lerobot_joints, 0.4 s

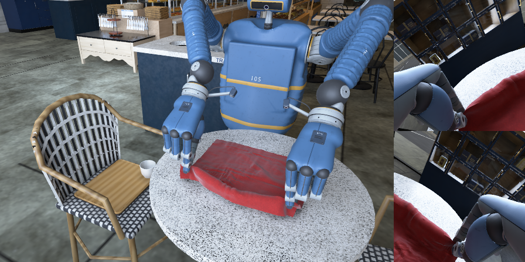R joints 123 -5 29 68 -77 -29 71, 916 -6 817, 14 0 -99, 99 4 14, 0, tips 28 62 198, 34 85 201, 11 72 102, -19 69 90. L joints 126 22 22 75 -70 -17 42, 929 335 817, 14 -1 -99, -99 3 -14, 0, tips 26 -59 198, 31 -83 200, 11 -72 101, -19 -69 90. Torso joints 55. Camera 1571 354 1345, -79 -39 -48, -45 90 1
{"right_j1.pos": 122.6, "right_j2.pos": -4.8, "right_j3.pos": 29.0, "right_j4.pos": 68.3, "right_j5.pos": -77.0, "right_j6.pos": -28.6, "right_j7.pos": 71.4, "right_grip.pos": 0, "right_thumb_x.pos": 27.6, "right_thumb_y.pos": 62.3, "right_thumb_z.pos": 197.9, "right_index_x.pos": 33.8, "right_index_y.pos": 85.1, "right_index_z.pos": 201.2, "right_middle_x.pos": 11.0, "right_middle_y.pos": 71.7, "right_middle_z.pos": 101.5, "right_ring_x.pos": -18.6, "right_ring_y.pos": 68.8, "right_ring_z.pos": 89.9, "left_j1.pos": 125.7, "left_j2.pos": 22.3, "left_j3.pos": 21.7, "left_j4.pos": 75.0, "left_j5.pos": -69.6, "left_j6.pos": -17.3, "left_j7.pos": 42.1, "left_grip.pos": 0, "left_thumb_x.pos": 26.0, "left_thumb_y.pos": -59.0, "left_thumb_z.pos": 198.1, "left_index_x.pos": 30.9, "left_index_y.pos": -82.6, "left_index_z.pos": 200.2, "left_middle_x.pos": 11.2, "left_middle_y.pos": -72.2, "left_middle_z.pos": 101.1, "left_ring_x.pos": -19.3, "left_ring_y.pos": -68.8, "left_ring_z.pos": 89.6, "t1.pos": 55.2}

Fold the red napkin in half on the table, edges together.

{"right_j1.pos": 126.5, "right_j2.pos": -5.5, "right_j3.pos": 26.7, "right_j4.pos": 73.3, "right_j5.pos": -80.5, "right_j6.pos": -25.5, "right_j7.pos": 77.9, "right_grip.pos": 0, "right_thumb_x.pos": 28.8, "right_thumb_y.pos": 86.1, "right_thumb_z.pos": 189.2, "right_index_x.pos": 35.1, "right_index_y.pos": 58.0, "right_index_z.pos": 190.0, "right_middle_x.pos": 11.0, "right_middle_y.pos": 71.7, "right_middle_z.pos": 101.4, "right_ring_x.pos": -18.6, "right_ring_y.pos": 68.9, "right_ring_z.pos": 89.8, "left_j1.pos": 131.0, "left_j2.pos": 17.3, "left_j3.pos": 11.7, "left_j4.pos": 79.8, "left_j5.pos": -61.0, "left_j6.pos": -9.1, "left_j7.pos": 40.5, "left_grip.pos": 0, "left_thumb_x.pos": 29.2, "left_thumb_y.pos": -83.8, "left_thumb_z.pos": 189.6, "left_index_x.pos": 35.1, "left_index_y.pos": -57.5, "left_index_z.pos": 190.2, "left_middle_x.pos": 11.2, "left_middle_y.pos": -71.9, "left_middle_z.pos": 101.4, "left_ring_x.pos": -18.8, "left_ring_y.pos": -68.3, "left_ring_z.pos": 90.2, "t1.pos": 54.9}
